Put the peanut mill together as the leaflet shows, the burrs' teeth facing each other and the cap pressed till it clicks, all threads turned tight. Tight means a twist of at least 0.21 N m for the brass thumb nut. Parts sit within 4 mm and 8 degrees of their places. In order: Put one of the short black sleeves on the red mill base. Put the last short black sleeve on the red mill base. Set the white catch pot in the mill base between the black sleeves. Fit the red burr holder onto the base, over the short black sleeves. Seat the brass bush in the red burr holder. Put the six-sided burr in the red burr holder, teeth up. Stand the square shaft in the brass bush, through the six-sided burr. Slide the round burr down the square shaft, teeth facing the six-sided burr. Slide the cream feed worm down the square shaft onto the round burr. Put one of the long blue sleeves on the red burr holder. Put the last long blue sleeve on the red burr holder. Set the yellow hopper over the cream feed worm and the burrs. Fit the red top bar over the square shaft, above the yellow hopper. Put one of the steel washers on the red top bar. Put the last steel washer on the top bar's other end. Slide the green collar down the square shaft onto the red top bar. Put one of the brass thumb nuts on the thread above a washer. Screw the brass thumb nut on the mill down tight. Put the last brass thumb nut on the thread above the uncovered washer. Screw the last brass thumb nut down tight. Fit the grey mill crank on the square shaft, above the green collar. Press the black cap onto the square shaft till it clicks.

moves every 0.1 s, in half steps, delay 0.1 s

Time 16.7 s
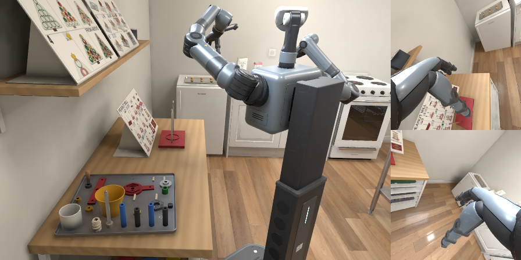C523 R642585675501600500440500580096t517487622i529606623m506607625r482607621e700595604 L527561659500600500560500420096t517513622i529394623m506393625r482393621e502537563

L498504504
L501506506501498494500
L510506505505498490500
L522508505508496483500e493508497
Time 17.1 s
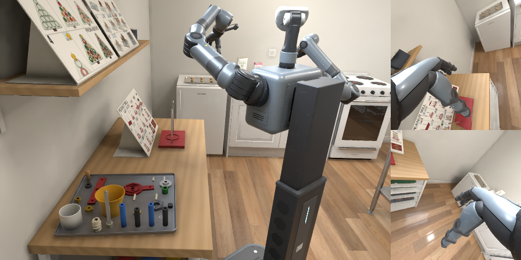C523 R642585675501600500440500580096t517487622i529606623m506607625r482607621e700595604 L527561660502600500561499421096t517513622i529394623m506393625r482393621e501537563

L528510507511494477500e490508495
L534512510513492468500e487512494
L541514513514490461500e484516493
L545514512514486454500e482522494
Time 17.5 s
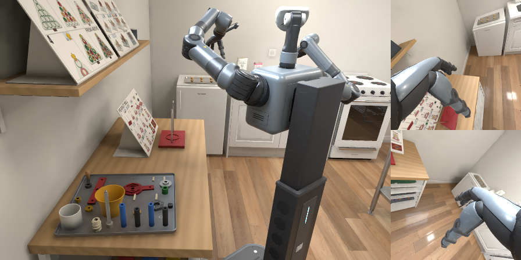C523 R642585675500600500440500580096t517487622i529606623m506607625r482607621e700595604 L534563662519598509563495423096t517513622i529394623m506393625r482393621e499539562

L553510510514484447500e480524491
L558506507513482438500e478528490
L561498504511478430500e477528489
L559492501507474423500e477528486
